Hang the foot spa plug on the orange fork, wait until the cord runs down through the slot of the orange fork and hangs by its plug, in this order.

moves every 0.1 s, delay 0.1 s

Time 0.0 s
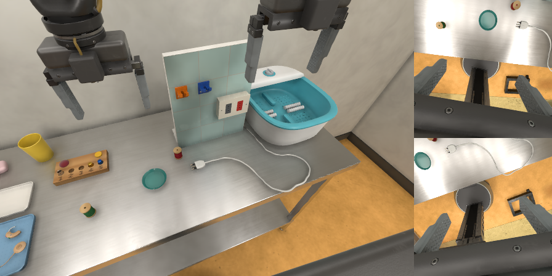C548 R535545329500600500597500525110e594479307 L459560323500600500597500525110e431467263

hold
B500500495
B500500482
B500500464
R503500500 L503500500 B500500448
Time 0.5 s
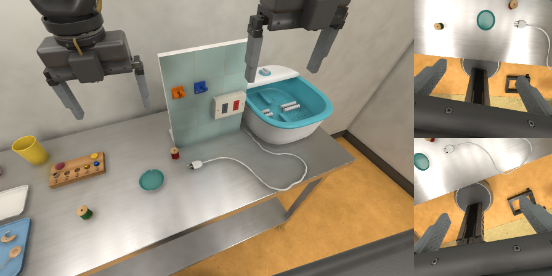C548 R535545329501600500597499525110e595479307 L459560323500600500597500525110e431467263

B500500438
B500500435
R502500499 B500500436
B500500443
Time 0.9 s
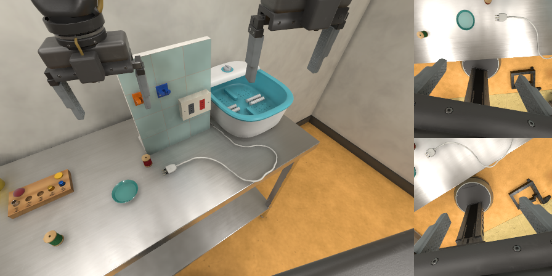C548 R535545328500600500597500525110e594479307 L459560323500600500597500525110e430467263

B500500456
R497499499 B500500473
hold
R497500501 L497500500
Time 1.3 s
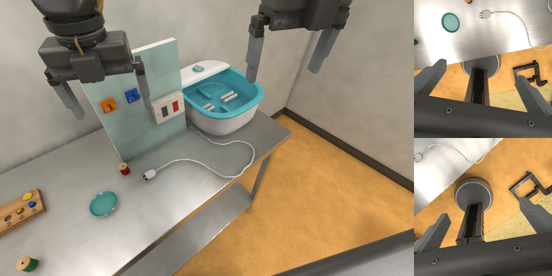C548 R535545328500600500597500525110e594479307 L459560323500600500597500525110e430467263

hold
hold
hold
hold
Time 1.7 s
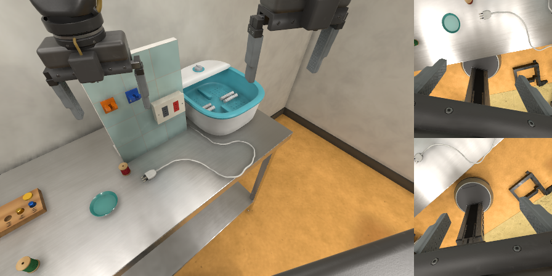C548 R535545329500600500597500525110e594479307 L459560323500600500597500525110e431467263

hold
hold
hold
L498510502500497499460e492506509
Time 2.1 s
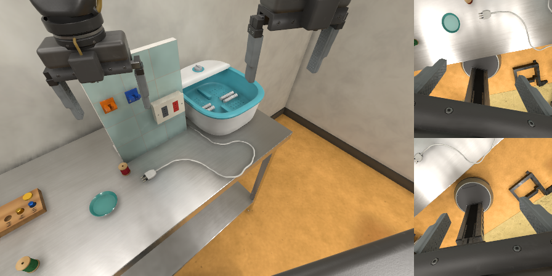C548 R535545329500600500597500525110e594479307 L459560323500600500597500525110e431467263

L498519504499494498460e483512518
L497525505499489496460e475518524
L497524506498485495460e472520524
L497523505498482494470e473520521
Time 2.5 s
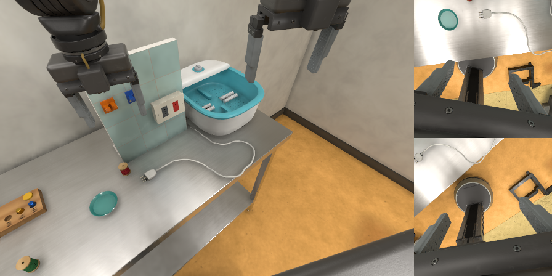C548 R535545329500600500597500525110e594479307 L458568324505600499592496538074e422473271

L498521505498482494500e477518517
L499520504498481494500e478518514
L500519504498481494500e475521515
L500519504498481494500e472524515
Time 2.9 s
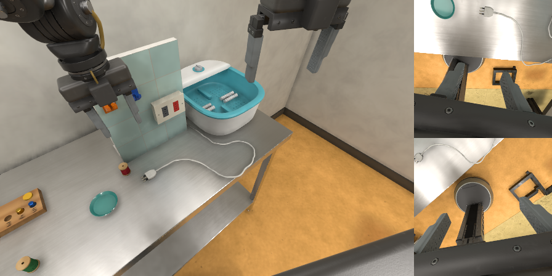C548 R535544329500600500597500525110e594479307 L458576326513599498579491560058e413480278

L499520505498481494500e474523514
L498520505498481494500
L498520504498481494500
L499520504499481494500
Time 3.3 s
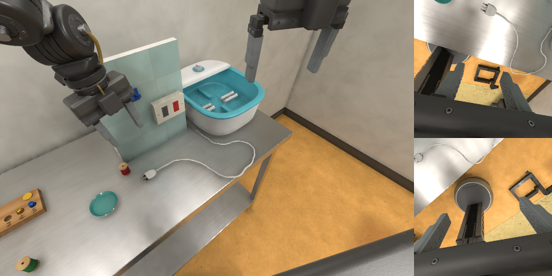C548 R535545329500600500597500525110e594479307 L457584328522598499560487579058e404489282

L500519505499481494500
L499520505498481494500
L499520505498482494500
L498520505498481493500
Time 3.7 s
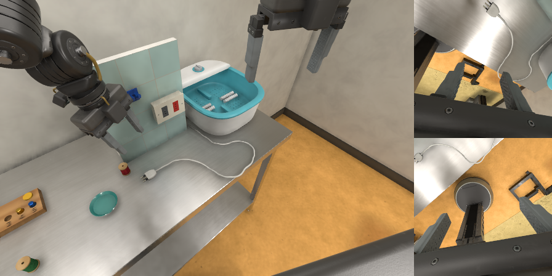C548 R535545329500600500597500525110e594479307 L457592330529596504536485592058e397497285

L499519505498481493500
L498520505498481494500
L499520505498481494500
L499520505498481494500
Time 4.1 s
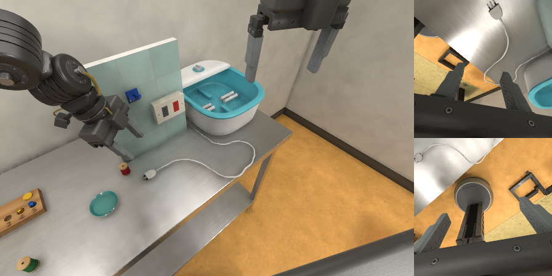C548 R535545329500600500597500525110e594479307 L456600332536593509510486599058e390506287

L499520505498481494500e488519503
L498520505499481494500e489519503
L498520505499481494500e488520502
L498520505498482494500e488520502
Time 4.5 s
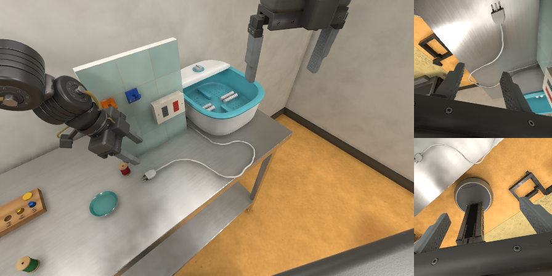C548 R535545329500600500597500525110e594479307 L456608334540590517483489598058e385513288

L498520505498481494500
L497520506498481494500
L498521506498481494500e487529502
L498522506498481493500e486534501
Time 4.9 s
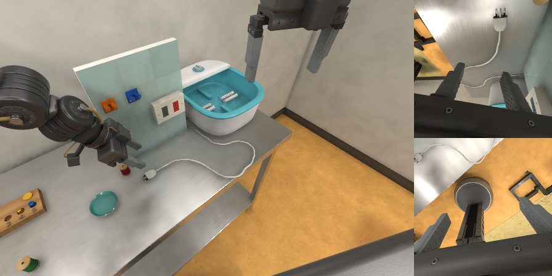C548 R535545329500600500597500525110e594479307 L455616337542587525458494591058e381523290

L497525506499482494500e488533501
L496529506499486495500
L496529506499490497500
L498520504
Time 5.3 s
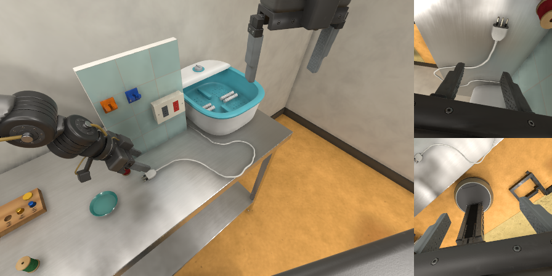C548 R535544329500600500597500525110e594479307 L454627339542585531440500580058e378535291

L500508502500498500500
L500501500
hold
hold
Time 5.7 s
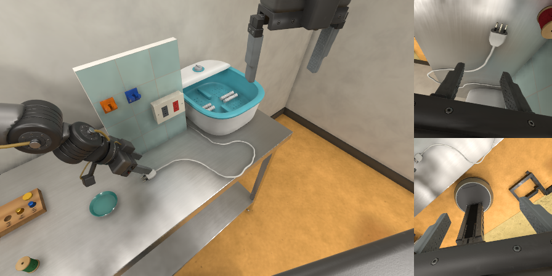C548 R535545329500600500597500525110e594479307 L453629340542585532439500579058e378537291

hold
L498510505
L497522510500499500500
L496537512500498500500
